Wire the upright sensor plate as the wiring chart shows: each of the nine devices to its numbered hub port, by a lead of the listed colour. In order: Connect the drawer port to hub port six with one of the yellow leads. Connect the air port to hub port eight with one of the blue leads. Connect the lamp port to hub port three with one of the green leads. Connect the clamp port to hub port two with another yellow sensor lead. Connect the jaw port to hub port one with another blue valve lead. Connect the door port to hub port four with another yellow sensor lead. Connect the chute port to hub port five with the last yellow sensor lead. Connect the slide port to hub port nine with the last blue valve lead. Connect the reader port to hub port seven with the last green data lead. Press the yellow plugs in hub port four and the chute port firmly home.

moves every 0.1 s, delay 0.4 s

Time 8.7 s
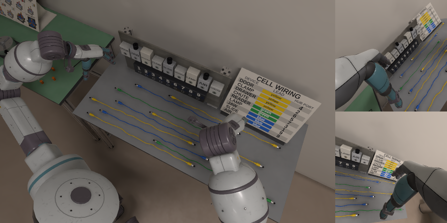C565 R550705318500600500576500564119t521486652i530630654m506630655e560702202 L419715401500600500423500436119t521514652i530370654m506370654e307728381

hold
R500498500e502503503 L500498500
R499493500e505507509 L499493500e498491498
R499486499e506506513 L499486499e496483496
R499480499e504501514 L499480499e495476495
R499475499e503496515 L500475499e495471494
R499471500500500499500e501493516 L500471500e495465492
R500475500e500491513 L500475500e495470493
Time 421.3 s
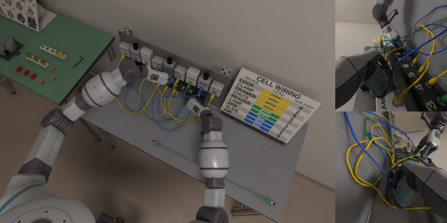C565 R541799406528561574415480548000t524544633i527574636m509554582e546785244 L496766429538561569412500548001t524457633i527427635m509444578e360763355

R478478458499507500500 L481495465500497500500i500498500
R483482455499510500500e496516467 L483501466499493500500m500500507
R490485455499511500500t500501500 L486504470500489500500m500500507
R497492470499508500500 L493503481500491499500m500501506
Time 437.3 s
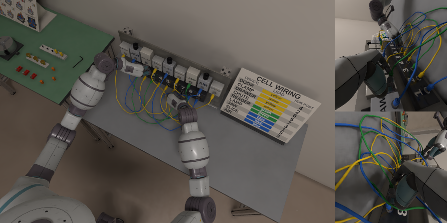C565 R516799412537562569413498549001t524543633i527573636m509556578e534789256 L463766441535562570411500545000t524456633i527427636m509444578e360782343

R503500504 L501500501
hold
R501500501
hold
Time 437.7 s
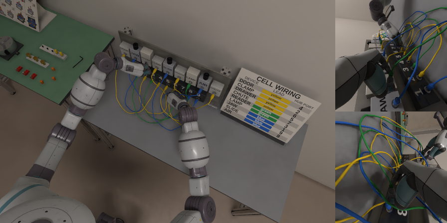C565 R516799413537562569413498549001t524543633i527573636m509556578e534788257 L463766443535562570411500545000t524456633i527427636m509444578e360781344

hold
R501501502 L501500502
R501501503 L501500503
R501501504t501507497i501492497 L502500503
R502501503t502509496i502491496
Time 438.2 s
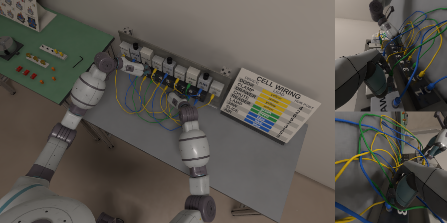C565 R517799414537562569413498549001t524543633i527573636m509556578e534788257 L463766443535562570411500545000t524456633i527427636m509444578e361781344

R502501503t502510495i502490495 L501501502
Rt502512495i502488494 L501501502
R501502502t502513494i502487493 L501501502
Rt502515493i503486492
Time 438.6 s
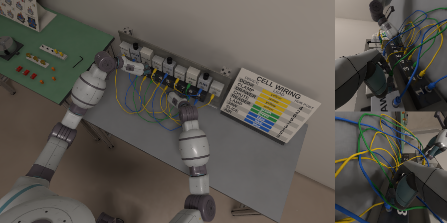C565 R517799415538562569413498549001t524543633i527573636m509556578e534787258 L464766444535562570411500545000t524456633i527427636m509444578e361781344

hold
hold
Rt503517492i503484491 L501501502t501492496i501508496m500500501
R502502502t503517491 L502501503t502490495i502510495
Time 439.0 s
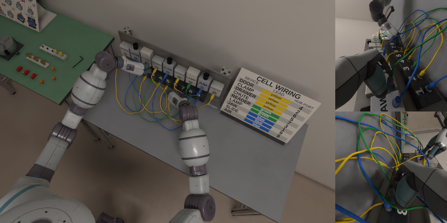C565 R517799415538562568413498549001t524543634i527573636m509556578e534787259 L464766444535562570411500545000t524456633i527427636m509444578e362780344

R502502503i503483490 L502501503t502488494i502511494
R502502504 L502501503t502487494i503513494
L502502503t502485493i503514493
R501503504 L502502504t502484492i503516492
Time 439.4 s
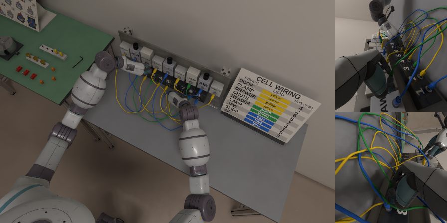C565 R517799415538562568413498549000t524544634i528573636m509556578e534787259 L464766444535562570411500545000t524456633i527427635m509444578e362780344

R501503504 L503502504
R501503505 L503502504
R501503506 L503502504
hold
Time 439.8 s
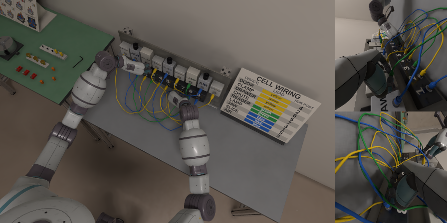C565 R518799415538562568413499550000t524544633i532572636m509556578e534787259 L464766445535562570411500545000t524456633i528427636m509444579e362780345

L503502504
R501504505
hold
hold
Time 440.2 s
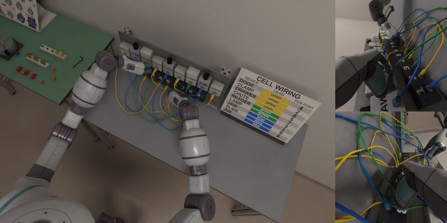C565 R518799415538562568413499550000t524544633i532572636m509556578e534787259 L465766445535562570411500545000t524456633i528427636m509444579e363780345

R500503504t503515493i498485491
R499503502t502514494i497486492
Ri497487492
Rt503513494
Ri503487493
R501501502
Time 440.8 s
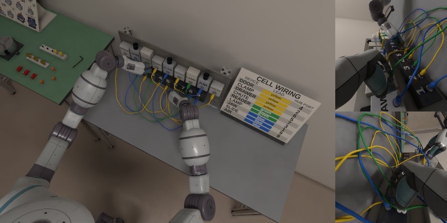C565 R518799415538562568413499550000t523544633i532572636m509556578e534787259 L465766445535562570411500545000t524456633i528427636m509444579e363780345

hold
R502501503
R502501505
R503501506
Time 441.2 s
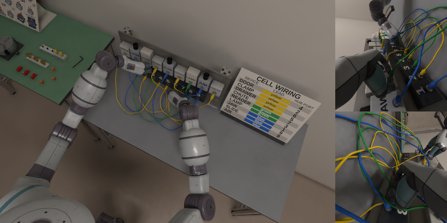C565 R518799416538562568413499549000t523543634i527572636m509556578e534787259 L465766445535562570411500545000t524456633i528427636m509444579e363780345

R503502507
R503502506
hold
R503502505
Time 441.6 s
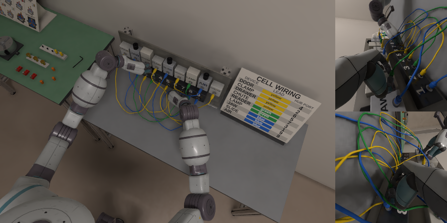C565 R518799416538562568413498549000t523544634i528572636m509556578e534787259 L465766445535562570411500545000t524456633i528427636m509444579e363780345

hold
Rt502515493i502486492
R503502506t502516493i502485492 L503503505
R504503508t502516492 L504503507t502485493i501514492
R505503509 L505503508
R505503509 L505504509
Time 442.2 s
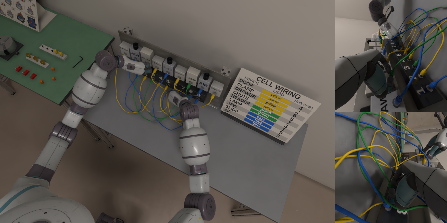C565 R518799416538562568413498549000t524543634i528572636m509556578e534786260 L465766445535562570411500545000t524456633i528427636m509444579e363780345

R505504509 L505505509
R504504508 L505505509
hold
Lt501485493i502512494
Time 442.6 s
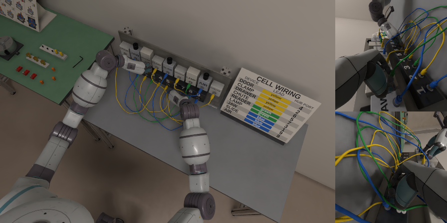C565 R518798417537562569413498549000t525543634i529572636m509556578e533786261 L465766446535562570411500545000t525457633i527428635m509444579e363779345

hold
hold
R502502503 L502503503t501489495i502509496
R500501500t501512494i500490494m500499504 L500501500t500496499i500503499
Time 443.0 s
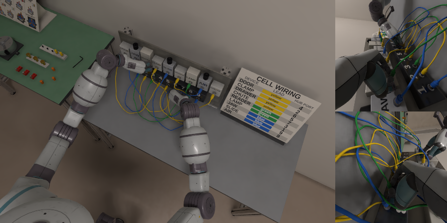C565 R519798418537562569413498549000t525543634i529571636m509556578e533785261 L466766447535562570411500545000t525457633i527428634m509444579e364779346

R497502496500499500500t500503497i499498497m500499507 L497502495500501500500t500501500i500499500
R495504492501499500500t500497499i498504499m500498510 L494505490501502500500
R493505488501498500500t501496500i499505500m500500508e499509488 L492506486t501502500i500499500
R493505487i499505501m500500508 L492505485501502500500i500499500
R496504492t502497501i499504501m500500503 L495503491500501500500t501502499i500498499
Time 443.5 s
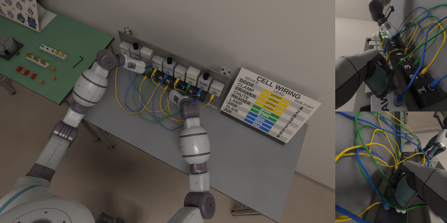C565 R519798418537562569413498549000t524544634i528571636m509556579e534786261 L466766447535562570411500545000t525457634i527428635m509444579e364779346

Ri500501500m500500503
Ri500499500 L501501501i500499500m500501504
Lt499500500m500500507
Rt500502500i500498500 Lt499497500i500500501m500501513
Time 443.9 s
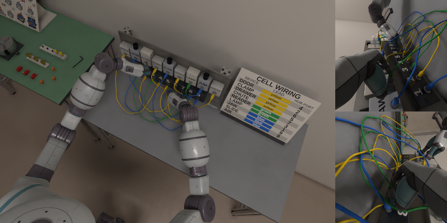C565 R516799414536562570412498547005t523540633i526576635m509555590e534788257 L463767442537561570412500547003t525459634i527426635m509444579e359782343

Rt500505500i501495500 Lt499494500i500504501
R500501500501499501500i501495500
Rt500499500i501495500 Lt500501500i500505500
Ri500498500 Lt500498498i500503498
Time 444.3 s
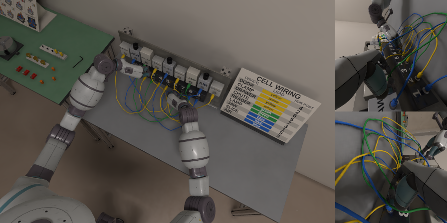C565 R516800413536562570412498547005t524540633i526577635m509554593e534789256 L463768441537562570412500547005t525460633i527425635m509445584e359782342

Rt501505497i501494497m500500498 Lt501491495i502508495m500500497
Rt502513494i502489493m500499496 Lt502484492i503512492m500501496
Rt502518492i503485491 Lt502484493i503514492
Rm500500496 Lt502484493i502515492m500500496
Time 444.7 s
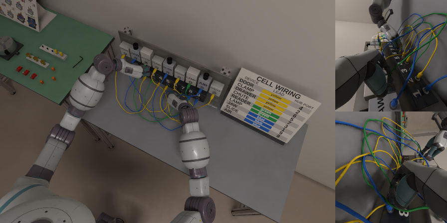C565 R516800413535561571412497547000t524543634i527572636m509555593e534789256 L463768441537562570412500547001t524457634i527427636m509446593e359782342

R501499501i503484491m500500496 L501498500m500500496
R500498501m500500496 L501496500m500500496
R501499503t502517492i501483490m500500496 L502496503t503484492m500500496
R502500505 L503498505
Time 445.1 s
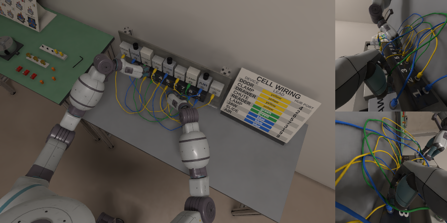C565 R516800413535561571412497547000t524542633i527571636m509554589e534789256 L462768441537562570412500547000t524456632i528428635m509446589e359782342

R503500507m500500496 L504500507t503484492i503514492m500500496
R505500508 L505500509
R506501509m500500497 L505500509m500499497
R506502509m500501498 L506500510
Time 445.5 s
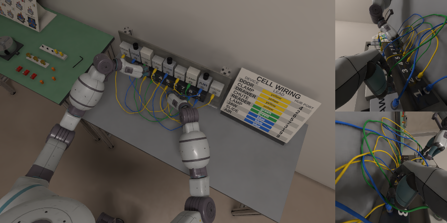C565 R516800413535562571412497547000t524544633i531571637m509554585e534789256 L463767441537562570412500547000t524455633i527429635m509446584e359782343

R505503508 Lt501486494m500498498
R505503508 L506501510
hold
hold
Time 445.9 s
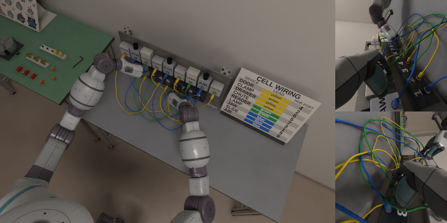C565 R516799414535561571412497547000t524543633i529572637m509554581e534788257 L463766441537562570412500547000t526454631i528431633m509446580e359781343

L506501511
hold
L506501510
R504502505 L504502508
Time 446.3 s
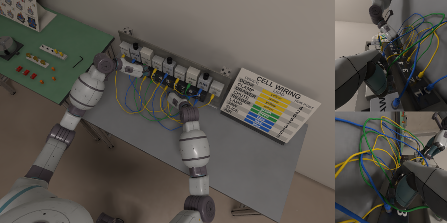C565 R516799414535561571412497547000t524543633i529571636m509555579e534788258 L463766441537561570412500547000t526454631i529431633m509444578e360781343

R503502503 L503504506
R501502501 L502506505
R501502499 L502507504
L502506505
R500501500t503518490i502482489m500501499 Lt500492497i500506499m500500501
Lt500494498i500504500m500501502
Lt500497500i500501501m500501503
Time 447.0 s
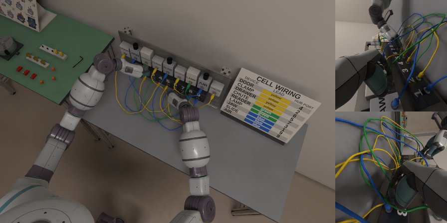C565 R516799414535561571412497547000t524543634i529571636m509555579e534788257 L463767441537561570412500547000t526451630i529435630m509444578e359782343

Lt500499501i500499502m500501504
Lt499500501m500501505
Lm500501504
Lt499498500m500500503
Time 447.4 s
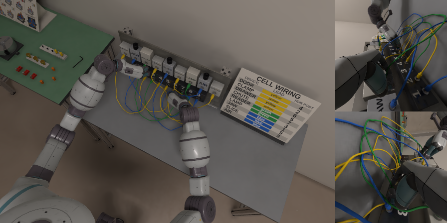C565 R516799414535561571412497547000t523543634i528571637m509556579e534788257 L463768441537561570412500547000t525451630i528435631m509445580e359782342

Li499500502
Lt500497499
Lt500496498i500501501
Li500502501
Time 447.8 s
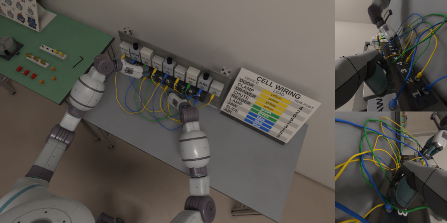C565 R516799414535561571412497547000t523543634i527571637m509556579e534788257 L463768441537561570412500547000t525452632i529435631m509446586e359782342

Rt503516492i502484491m500499501 L501500503t500497499i500500501
Rt502509496i501493495m500499506 L501500501t500503501i499494503m500500503
Rt501501499i500501498m500500509 L500500500t499508502i498489503m500500506
Rt502498499i500504498m500499513 L501498499t500510502i498488503m499500506
Ri500504499 L501497500t500507501i498489503
Rm500499504 Li499496501m500500502
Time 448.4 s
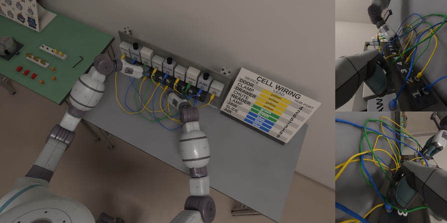C565 R516799414535561571412497547000t523543634i527571637m509556579e534788257 L463768441537561570412500547000t525451632i528435632m509445586e358783342

Rt501498500m500500501
Li500501500
hold
Ri500499500 L502499502
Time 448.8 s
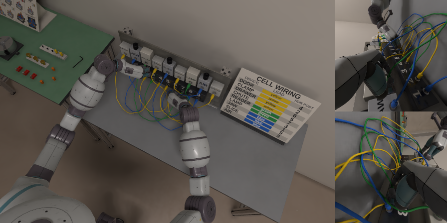C565 R516799414535561571412497547002t524542633i527575635m509554592e534788257 L463768441537561570412500547006t524460634i526423635m508446592e358782342

Rt500499501 L504498506
L505498508
Rt499499501 L505498508
L504498505
hold
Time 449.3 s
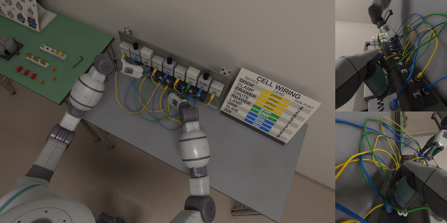C565 R516799414535561571412497547004t525541633i527576635m509554593e534788257 L463768441537562570412500547007t524461633i526422636m509446593e359782343

hold
Rt499500500 Li500501500
Lt500496500i501504500
Lt500495500i501505500
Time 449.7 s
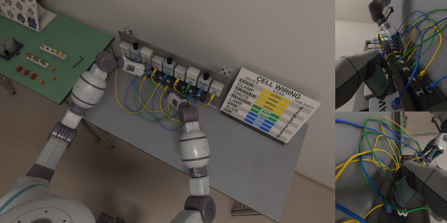C565 R516799414535561570412497547004t524541633i527575635m509554593e534788257 L465767444537562569412500547007t524461633i526422636m509446593e361780344

Lt500499500i501505500
Lt500502500i501505500
Lt500497498i500504498m500500499
Lt501489495i501508495m500500496
Lt502483492i502512492
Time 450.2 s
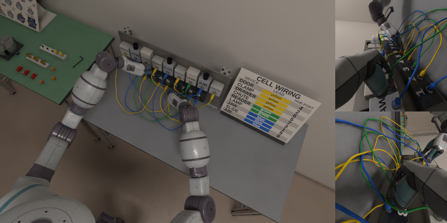C565 R516799414535561571412497547003t524541633i527575635m509554593e534788257 L465767444537562570412500547003t524459634i527425636m509446593e361780344

Lt502483492i503513492m500500496
L500499501t502482491i503514492m500500496
L499499501m500500496
L500499502m500500496
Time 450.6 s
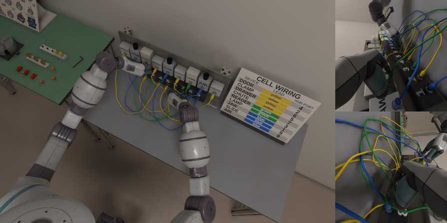C565 R516799414535561571412497547003t524541633i527575635m509554593e534788257 L465767444537562570412500547002t524459633i527428635m509446592e361780344

Lt502483492m500500496
Rt501500500 L501499502
L501500503m500500496
hold
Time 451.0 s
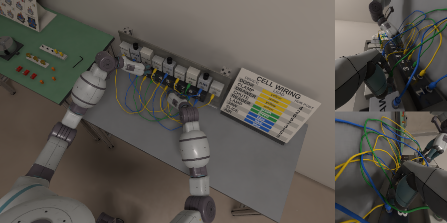C565 R516799414535561571412497547003t524541633i527575635m509554593e534788257 L465767444537562570412500547001t524458633i528428635m509445586e361780344

L502500503
Lt503483492m500499498
hold
hold
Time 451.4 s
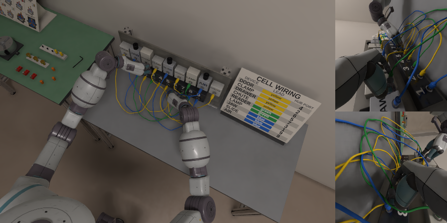C565 R516799414535561571412497547003t524541633i527575635m509554593e534788257 L465766444537562570412500547001t524458633i528428635m509445582e361780345

L502501504
L503501505
L504501506
L504502508
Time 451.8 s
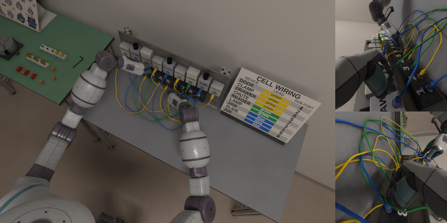C565 R516799414535561571412497547003t524541633i527575635m509554593e534788257 L465766444537562570412500547001t524458633i528428635m509444579e361780345

Rt500500499 L505502508
L505502508
Rt499499500 L504503508
L504503508
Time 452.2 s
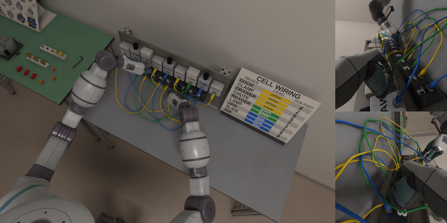C565 R516799414535561571412497547003t525541633i527575635m509554593e534788257 L465766445537562570412500547001t525458633i528428635m509444579e362779345

hold
hold
hold
hold
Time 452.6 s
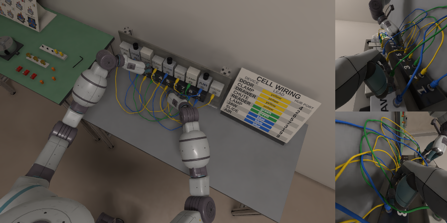C565 R516799413535561571412497547003t524541633i527575635m509554593e534788257 L466766446537562570412500547001t526458633i528429634m509444579e363779346

L503502505
Rt500500501 L503501505
hold
R501501501t500501500 L503501506
L504501507
L504501508
hold
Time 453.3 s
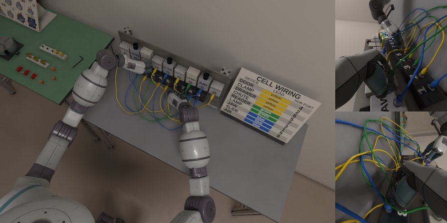C565 R516799414535561571412497547004t524541633i527575635m509554593e534788257 L466766446537562570412500547001t526458633i528429634m509444579e363778346

hold
hold
L501502501
L500501499
